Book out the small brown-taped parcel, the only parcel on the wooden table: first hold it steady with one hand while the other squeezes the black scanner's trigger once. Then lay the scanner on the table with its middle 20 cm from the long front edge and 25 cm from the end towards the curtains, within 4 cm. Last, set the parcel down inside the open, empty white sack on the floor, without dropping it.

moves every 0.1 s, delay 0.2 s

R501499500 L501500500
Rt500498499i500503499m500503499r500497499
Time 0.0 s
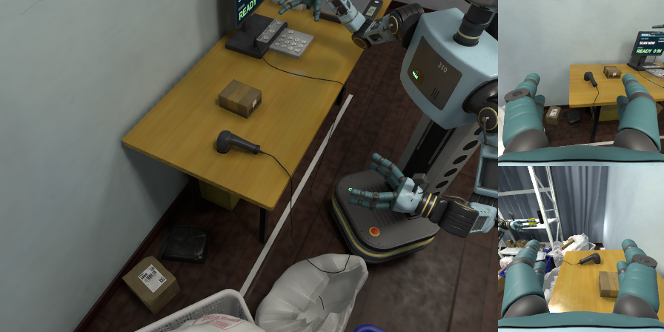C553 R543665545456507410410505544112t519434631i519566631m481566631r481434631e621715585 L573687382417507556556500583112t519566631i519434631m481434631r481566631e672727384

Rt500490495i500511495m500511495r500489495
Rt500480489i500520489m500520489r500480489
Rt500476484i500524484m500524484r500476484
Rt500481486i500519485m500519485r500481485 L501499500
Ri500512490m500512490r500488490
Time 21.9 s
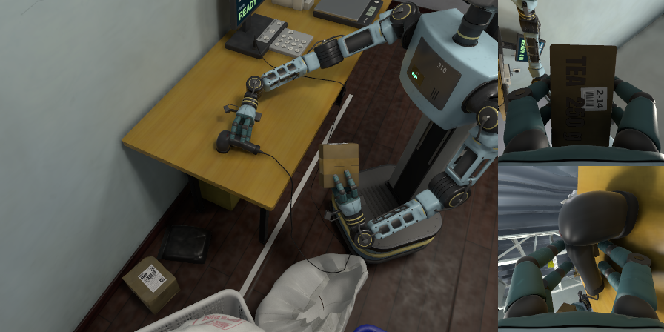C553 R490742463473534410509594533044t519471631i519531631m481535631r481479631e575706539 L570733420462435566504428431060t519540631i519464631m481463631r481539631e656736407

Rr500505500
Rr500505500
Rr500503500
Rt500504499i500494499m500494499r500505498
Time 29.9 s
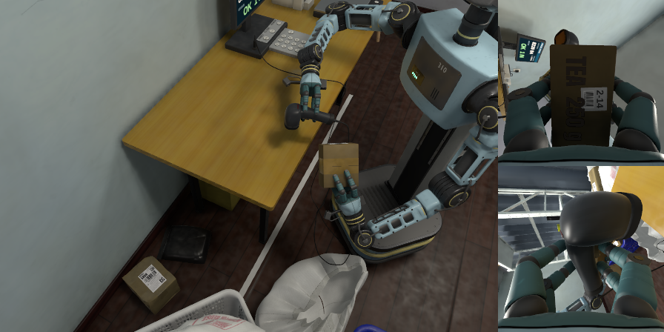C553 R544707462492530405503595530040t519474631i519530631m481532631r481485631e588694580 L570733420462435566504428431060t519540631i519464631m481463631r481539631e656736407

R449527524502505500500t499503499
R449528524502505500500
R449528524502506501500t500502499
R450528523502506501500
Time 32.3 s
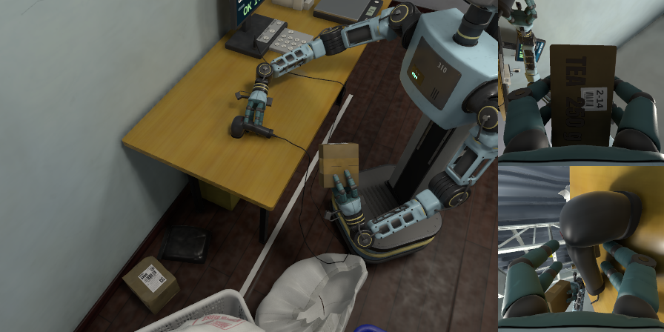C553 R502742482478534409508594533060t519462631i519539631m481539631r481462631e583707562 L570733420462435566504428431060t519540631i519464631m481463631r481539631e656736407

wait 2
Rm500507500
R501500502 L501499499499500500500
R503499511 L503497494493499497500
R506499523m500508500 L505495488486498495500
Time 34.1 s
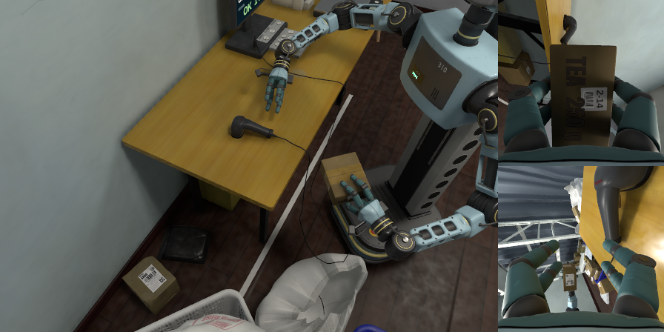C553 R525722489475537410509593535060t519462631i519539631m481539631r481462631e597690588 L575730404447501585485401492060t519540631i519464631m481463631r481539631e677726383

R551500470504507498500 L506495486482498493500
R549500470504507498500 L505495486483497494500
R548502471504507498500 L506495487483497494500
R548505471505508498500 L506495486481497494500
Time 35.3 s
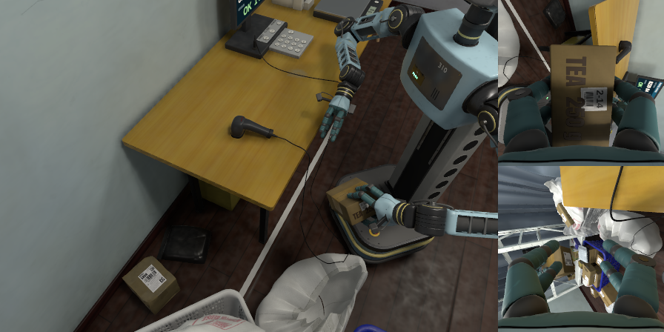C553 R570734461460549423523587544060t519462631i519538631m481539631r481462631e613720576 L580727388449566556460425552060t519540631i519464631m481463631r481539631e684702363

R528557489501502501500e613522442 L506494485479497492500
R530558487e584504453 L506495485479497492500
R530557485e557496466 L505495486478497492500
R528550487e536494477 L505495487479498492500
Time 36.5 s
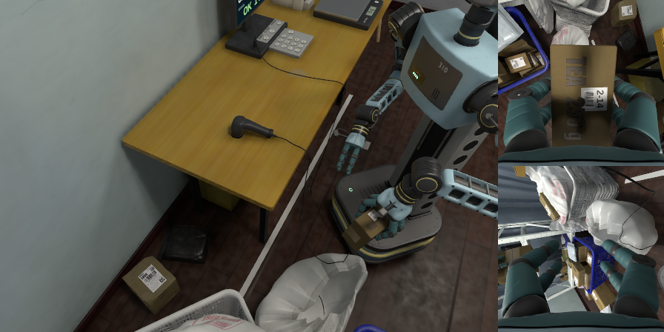C553 R587767452459550424523587544060t519462631i519538631m481539631r481462631e660731551 L586724370469594487441492580060t519540631i519464631m481463631r481540631e674685355

hold
hold
hold
hold
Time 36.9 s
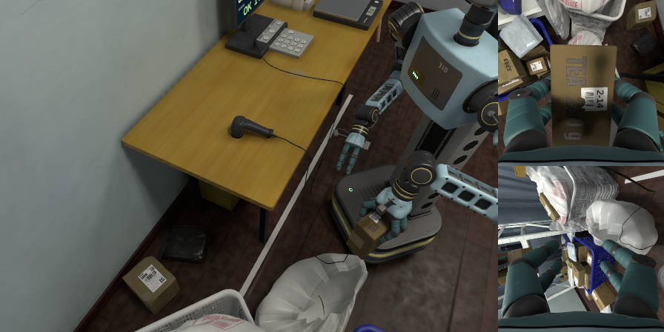C553 R587767452459550424523587544060t519462631i519538631m481539631r481462631e660731551 L587724368473594479440500580060t519540631i519464631m481464631r481540631e673687355

hold
R500500502 L501498502
hold
L500498502
R500499501 L500498502
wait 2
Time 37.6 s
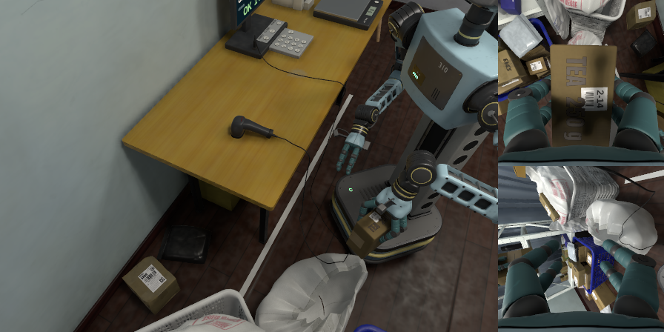C553 R587767452459550424523587544060t519462631i519538631m481539631r481462631e660731551 L587724368473594479440500580060t519540631i519464631m481464631r481540631e672687355

hold
R501502501 L501500501
R501505501e500506500 L501504501e501505500
R500509501e500511499 L501508501e500510500
R500513501e500516499 L501512501e500515500
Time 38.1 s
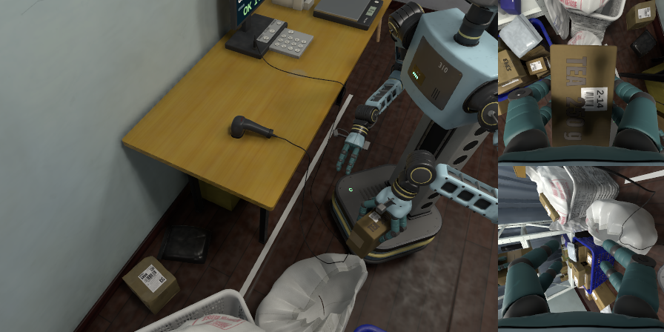C553 R587768452459550424523587544060t519462631i519538631m481539631r481462631e660731551 L587724368473594479440500580060t519540631i519464631m481464631r481540631e672688355

R500517501e500518500 L501515502e500518500
R501521501e500521500 L501520502e500521500
R501524501e500524500 L501524502e500523500
R501528501e499526500 L500527501e501525500
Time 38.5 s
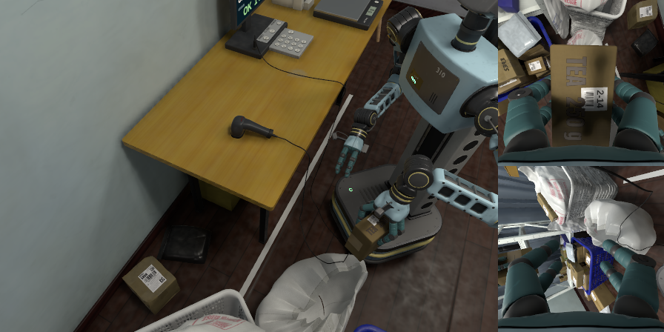C553 R587774452459550424523587544060t519462631i519538631m481539631r481462631e660737551 L587730369473594479440500580060t519540631i519464631m481464631r481540631e672694355

R500530501e499527500 L500529501e501526500
R500531501e499527500 L501529501e501527500
R500528501e500527500 L501526501e501527500
R501527501e500527500 L501525501e501526500
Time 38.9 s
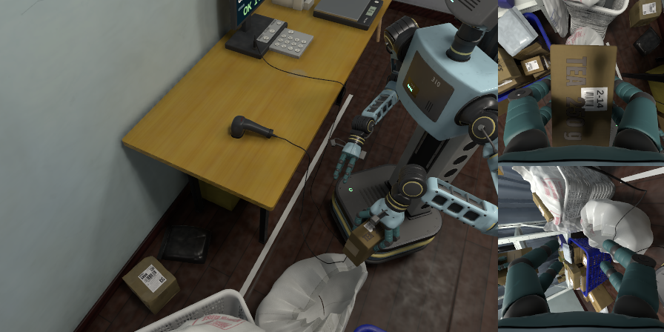C553 R587784452459550424523587544060t519462631i519538631m481539631r481462631e660746551 L587740369473594479440500580060t519540631i519464631m481464631r481540631e673703355

R501525501e500527500 L501525501e500526500
R501526501e500527500 L501525502e500527500
R500525501e500527500 L501525502e500527500
R500526501e500527500 L501525502e500527500
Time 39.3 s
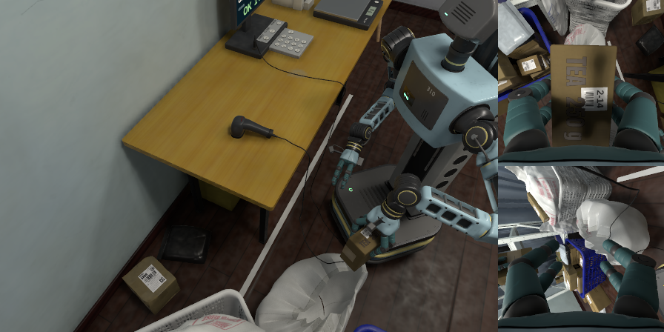C553 R587793452459550424523587544060t519462631i519538631m481539631r481462631e660756551 L587750368473594479440500580060t519540631i519464631m481464631r481540631e673712355

R500527501e500527500 L501526501e500527500
R501526501e500527500 L500525501e500527500
R501526501e500527500 L500525501e500527500
R501525501e500527500 L500524501e500527500
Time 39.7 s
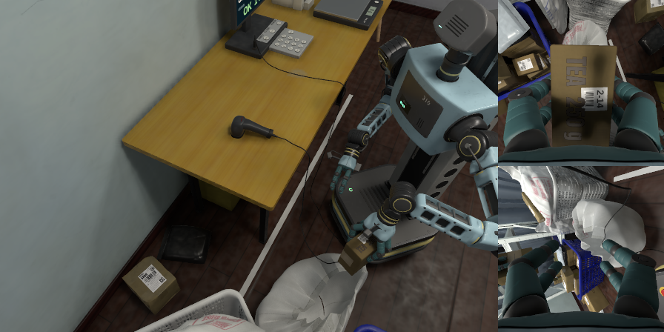C553 R587803452459550424523587544060t519462631i519538631m481539631r481462631e659765551 L587759369473594479440500580060t519540631i519464631m481464631r481540631e673721355

R500527501e500527499 L501525501e501527500
R500526501e500527499 L501525501e501526500
R500527501e500527499 L501526501e501526500
R501526501e500527500 L501525501e500527500
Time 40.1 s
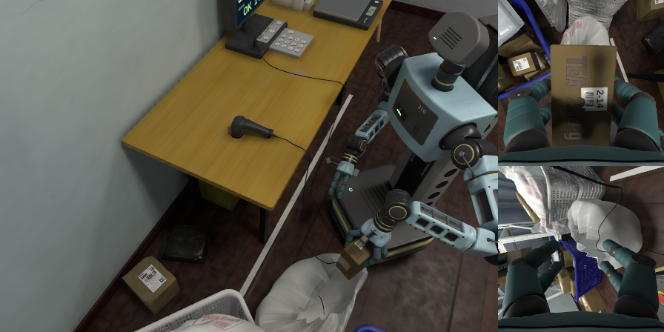C553 R587812452459550424523587544060t519462631i519538631m481539631r481462631e660774551 L587769369473594480440500580060t519540631i519464631m481464631r481540631e673731355

R501527501e500527500 L501526501e500527500
R501526500e500527500 L500525501e500527500
R500525500e500527499 L500524501e500527500
R500526500e500527499 L500524501e500527500
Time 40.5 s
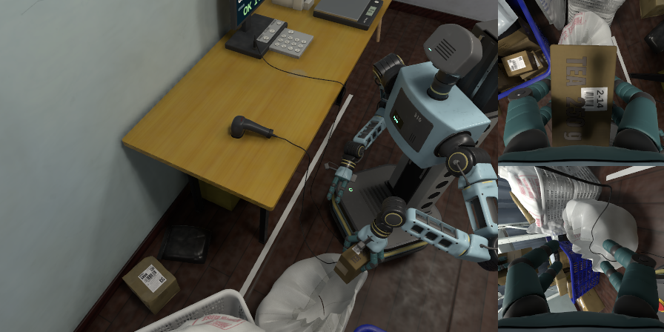C553 R587822452459550424523587544060t519462631i519538631m481539631r481462631e660784551 L587778369473594479440500580060t519540631i519464631m481464631r481540631e673740355

R500525501e500527500 L501524501e500527500
R500527501e500527500 L501526501e500527500
R500527501e500527500 L501526501e501526500
R501527501e500527500 L501526501e500526500
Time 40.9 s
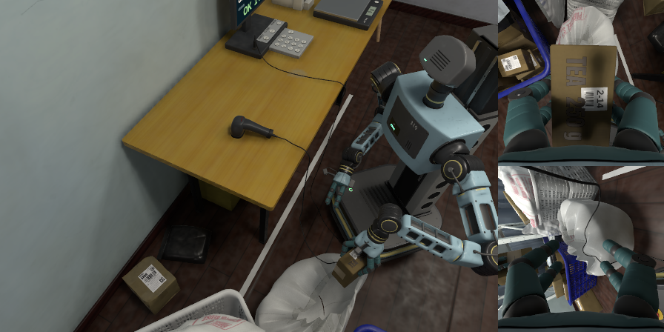C553 R587831452459550424523587544060t519462631i519538631m481539631r481462631e660793551 L587787369473594480440500580060t519540631i519464631m481464631r481540631e673749355

R501527501e500527500 L501526501e500527500
R501526501e500527500 L500525501e500527500
R500526501e500527500 L500524501e500527500
R500526500e499527500 L500525501e500527500
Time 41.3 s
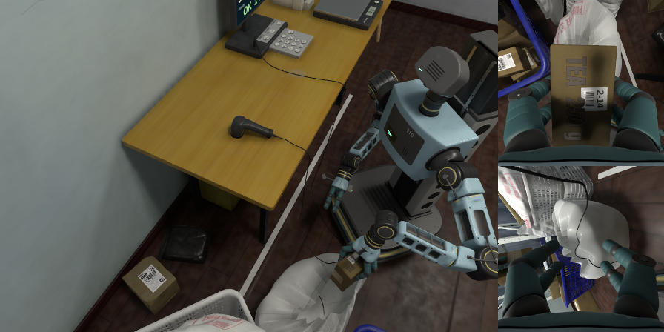C553 R587840452459550424523587544060t519462631i519538631m481539631r481462631e660802551 L587797369473594479440500580060t519540631i519464631m481464631r481540631e673759355

R500527500e499527500 L501526501e500527500
R500526500e500527500 L501526501e500527500
R500526501e500527500 L501525501e500527500
R500526501e500527500 L500524501e500527500
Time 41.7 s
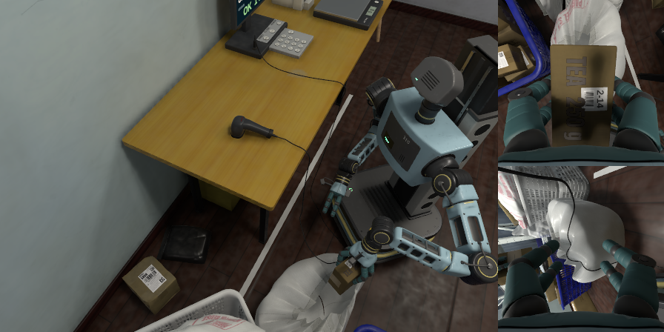C553 R587850452459550424523587544060t519462631i519538631m481539631r481462631e659812551 L587806369473594479440500580060t519540631i519464631m481464631r481540631e673768355

R501526501e500526500 L500525501e500526500
R501525501e500526500 L500524501e500525500
R501524501e501526499 L501523501e500526500
R500521500e501526499 L501520501e499526500
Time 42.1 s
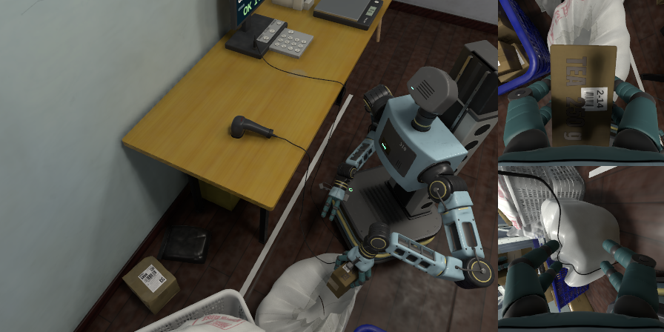C553 R587859452459550424523587544060t519462631i519538631m481539631r481462631e660821551 L587815369473594479440500580060t519540631i519464631m481464631r481540631e673777355

R500518500e502524499 L501517501e499524500
R500514500e501519499 L500513501e499519500
R500510501e500513500 L500508501e500512500
R500506501e500507500 L500504501e500506500
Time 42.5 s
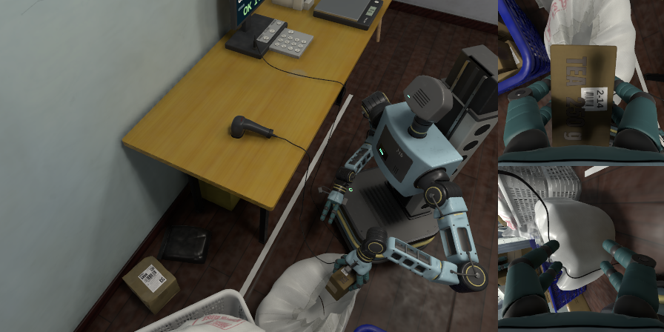C553 R587866452459550424523587544060t519462631i519538631m481539631r481462631e660829551 L587822369473594480440500580060t519540631i519464631m481464631r481540631e672786355

Le500502500
hold
hold
hold
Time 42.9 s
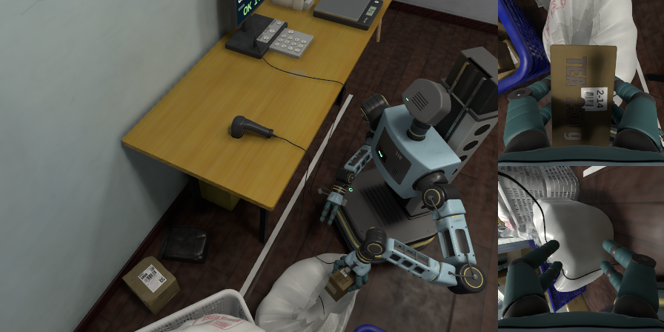C553 R587867452459550424523587544060t519462631i519538631m481539631r481462631e660831551 L587823369473594479440500580060t519540631i519464631m481464631r481540631e672787355

hold
L499518499
L497536498
L496551497
L495553497
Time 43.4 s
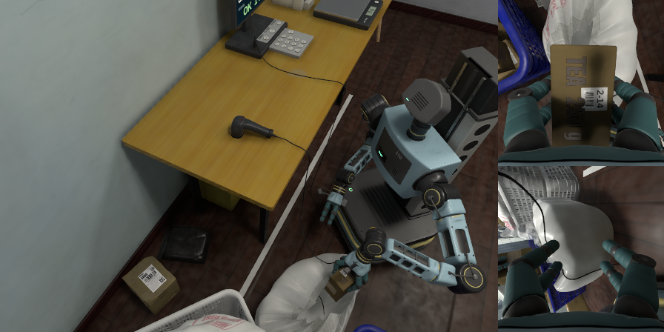C553 R587867452459550424523587544060t519462631i519538631m481539631r481462631e660831551 L586826368473594479440500580060t519540631i519464631m481464631r481540631e673788355

L496554497
L495555497
L495555498
L494555498
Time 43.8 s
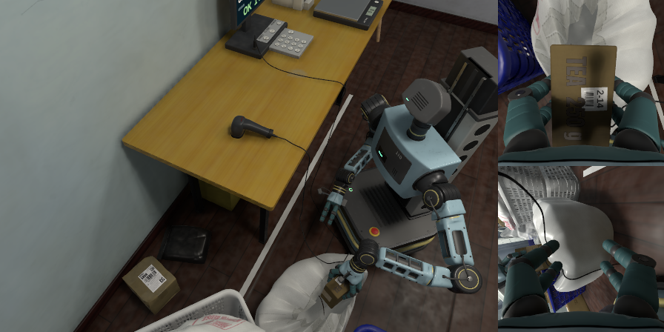C553 R587867452459550424523587544060t519462631i519538631m481539631r481462631e660831551 L585845367473594480440500580060t519540631i519464631m481464631r481540631e673795358

L492554498
L489554498
L485554499t500489499i500517497m500518497r500482498
L482554500
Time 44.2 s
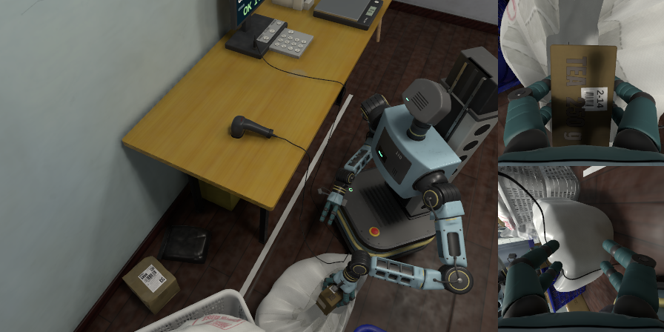C553 R587867452459550424523587544060t519462631i519538631m481539631r481462631e660831551 L582865366473594480440500580060t519540631i519464631m481464631r481540631e670804362

L479554501
L476554501
L475554501
L475552501
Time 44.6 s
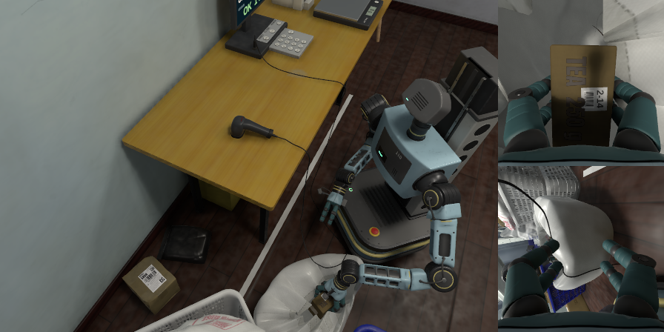C553 R587867452459550424523587544060t519462631i519538631m481539631r481462631e660831551 L576884365473594480440500580060t519540631i519464631m481464631r481540631e662814369

L480549502
L485545502
L492540502
L497535501
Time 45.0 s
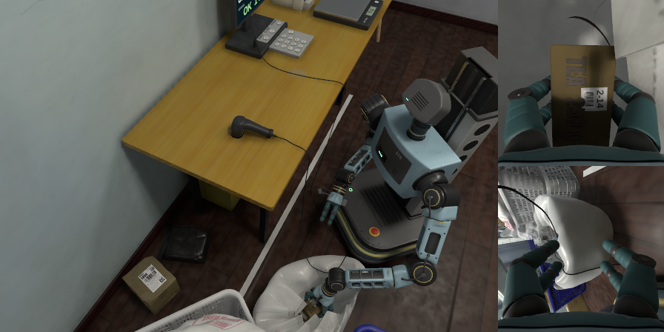C553 R587867452459550424523587544060t519462631i519538631m481539631r481462631e660831551 L568903366473594480440500580060t519540631i519464631m481464631r481540631e651821378

L499523501
hold
hold
hold
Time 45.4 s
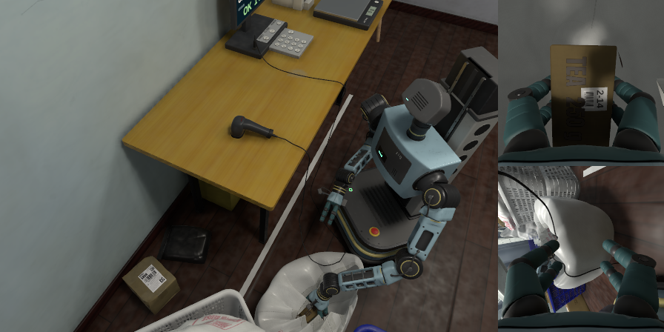C553 R587867452459550424523587544060t519462631i519538631m481539631r481462631e660831551 L566914366473594480440500580060t519540631i519464631m481464631r481540631e646823384

hold
hold
hold
L500499499
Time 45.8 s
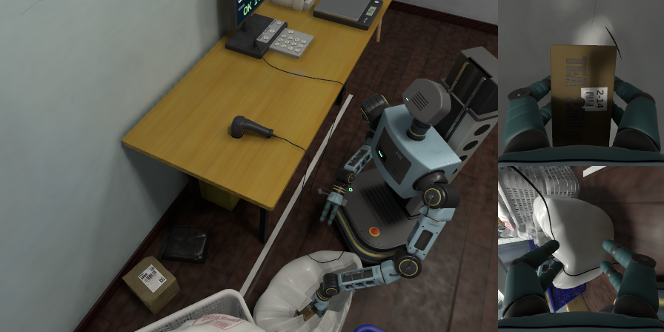C553 R587867452459550424523587544060t519462631i519538631m481539631r481462631e660831551 L566914366473594479440500580060t519540631i519464631m481464631r481540631e646823384

L500499498
hold
hold
L500498500
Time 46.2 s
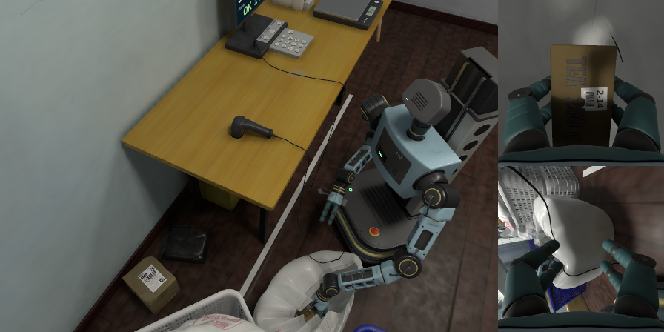C553 R587867452459550424523587544060t519462631i519538631m481539631r481462631e660831551 L566914366473594480440500580060t519540631i519464631m481464631r481540631e646823384

hold
hold
hold
hold
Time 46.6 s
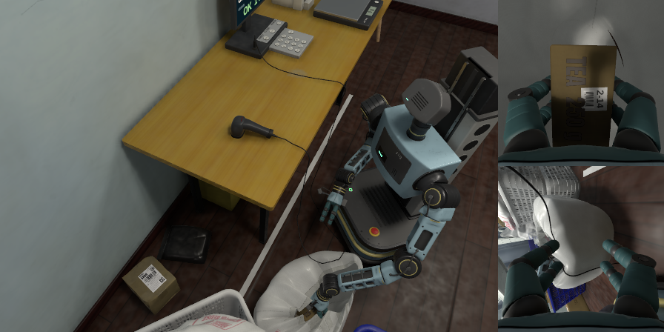C553 R587867452459550424523587544060t519462631i519538631m481539631r481462631e660831551 L566914365473594479440500580060t519540631i519464631m481464631r481540631e646823384

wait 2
L500501500
L500503500
L500505500
L500505501
L500506501
L500506501
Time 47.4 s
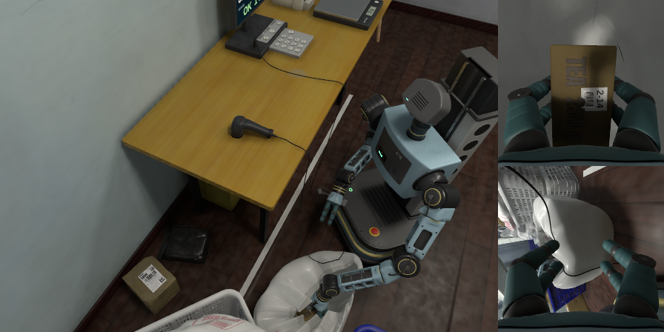C553 R587867452459550424523587544060t519462631i519538631m481539631r481462631e660831551 L566916365473594479440500580060t519540631i519464631m481464631r481540631e645823385

L500499500
hold
hold
hold
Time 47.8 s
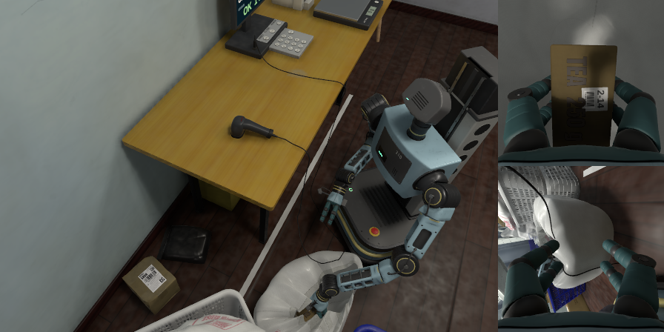C553 R587867452459550424523587544060t519462631i519538631m481539631r481462631e660831551 L566916365473594479440500580059t519540631i519464631m481464631r481540631e645823385

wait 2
Lt500491500i500514498m500514498r500485499
Lt500497500i500505500m500505500r500494500
Lt500501500i500499500m500499500r500501500
Lt500503500i500497500m500497500r500503500
Lt500504500i500495500m500495500r500504500
Lt500508500i500488500m500488500r500509500
Li500490500m500490500r500507500
Lt500503500m500494500r500503500
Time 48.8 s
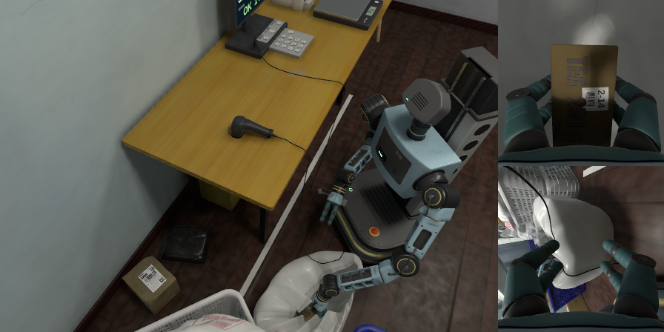C553 R587867452459550424523587544060t519462631i519538631m481539631r481462631e660831551 L566916365473594479440500580068t519544631i519460631m481460631r481544631e645823385

L501498501i500498500
L504488503t500499500
L507476505
L510466507
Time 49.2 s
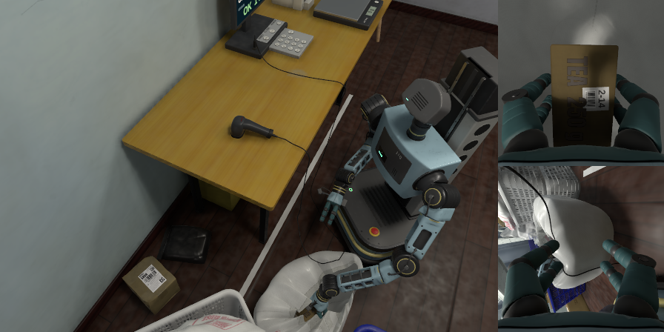C553 R587867452459550424523587544060t519462631i519538631m481539631r481462631e660831551 L566916366473594479440500580081t519549631i519452631m481452631r481549631e646823384

L511463508
L513458505
L515454501
L519448497
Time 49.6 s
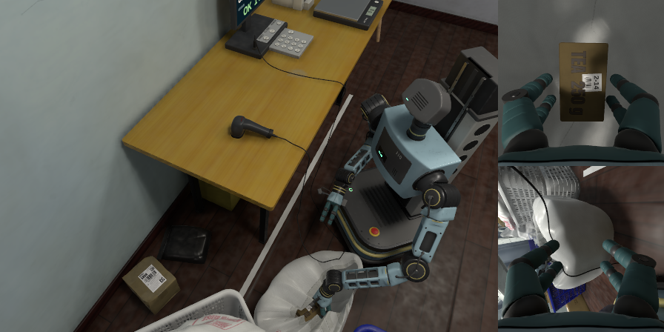C553 R587867452459550424523587544060t519462631i519538631m481539631r481462631e660831551 L569905368472594479440500580080t519549631i519452631m481452631r481548631e655820377

L521445494
L521442493
L521441495
L520440498
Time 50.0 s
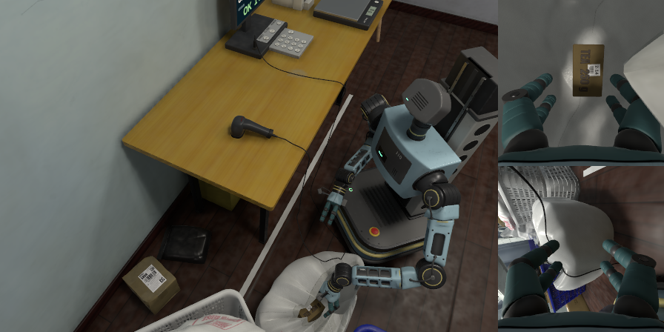C553 R587867452459550424523587544060t519462631i519538631m481539631r481462631e660831551 L576887367472594479440500580080t519549631i519452631m481452631r481548631e665812367

L520440502
L519440506
L519440510
L518440512
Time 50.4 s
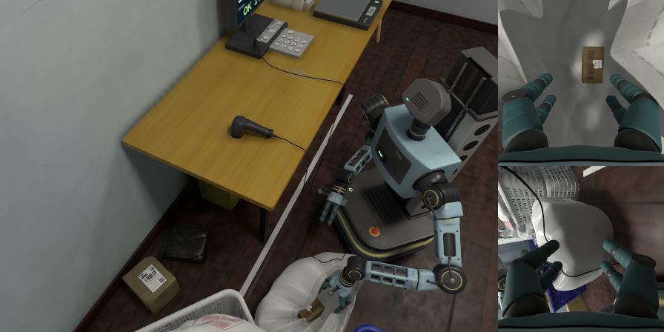C553 R587867452459550424523587544060t519462631i519538631m481539631r481462631e660831551 L583867366472594479440500580080t519549631i519452631m481452631r481548631e672800360

L518440513
L517440513
L517442513
L512458510
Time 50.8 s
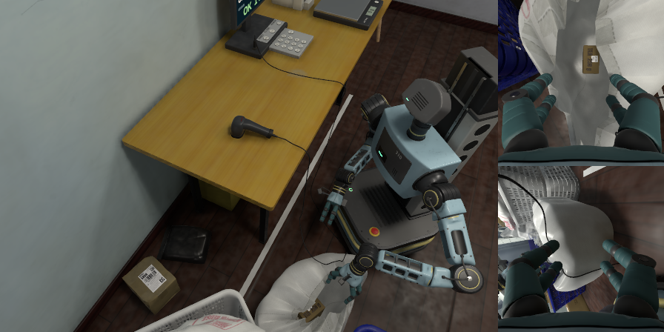C553 R587867452459550424523587544060t519462631i519538631m481539631r481462631e660831551 L589847370472594479440500580080t519549631i519452631m481452631r481548631e676786355

L507477505
hold
hold
hold
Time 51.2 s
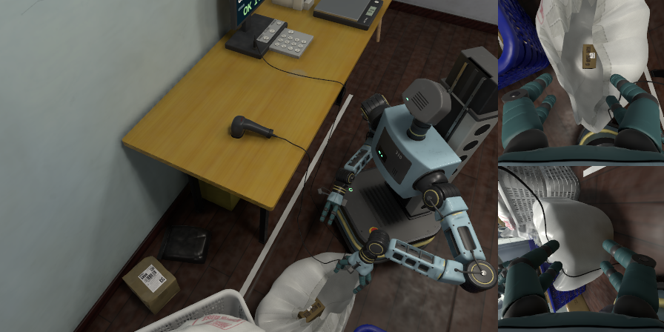C553 R587867452459550424523587544060t519462631i519538631m481539631r481462631e660831551 L593834373472594479440500580080t519549631i519452631m481452631r481548631e678779354

hold
hold
hold
hold
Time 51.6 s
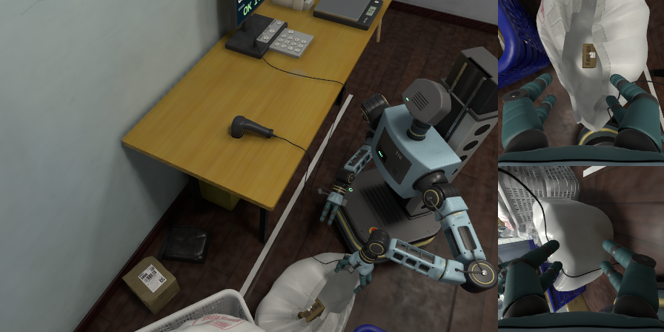C553 R587867452459550424523587544060t519462631i519538631m481539631r481462631e660831551 L593834373473594479440500580080t519549631i519452631m481452631r481548631e678779354

hold
hold
hold
hold
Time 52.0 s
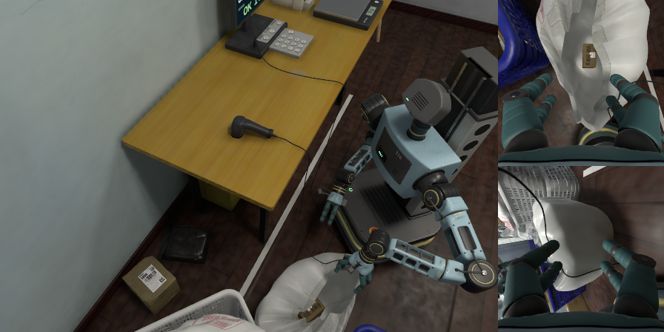C553 R587867452459550424523587544060t519462631i519538631m481539631r481462631e660831551 L593834373473594479440500580080t519549631i519452631m481452631r481548631e678779354

done
